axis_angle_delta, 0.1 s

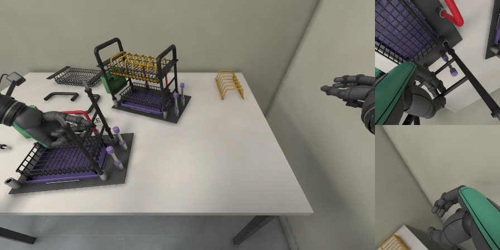R 539 -389 264, 89 28 -36, 36 -91 19, 25, tips 15 27 124, 23 67 125, 6 67 125, -10 40 66, -22 39 59. L 471 272 180, 10 -99 -10, -3 -11 99, 3, tips 16 -37 123, 24 -55 126, 6 -55 125, -10 -40 59, -21 -38 54. Base. Head 0 34. Camera 167 0 487, 71 0 -71, 0 -100 0

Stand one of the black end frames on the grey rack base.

right position: 0.0 0.0 0.0; gripper: 2.5; thumb: 0.0 0.0 0.0; index: 0.0 -0.1 0.0; middle: 0.0 0.0 0.0; ring: 0.0 0.0 0.0; little: 0.0 0.0 0.0
left position: 0.0 0.0 -1.0; rotation: -0.03 -1.00 0.00 0.5; gripper: 0.0; thumb: 0.1 -1.2 -0.4; index: -0.1 0.5 -0.2; middle: -0.1 0.6 -0.2; ring: 0.0 0.0 0.0; little: 0.1 -0.1 0.0
base: 0.0 0.0 0.0
head: -0.1 0.0
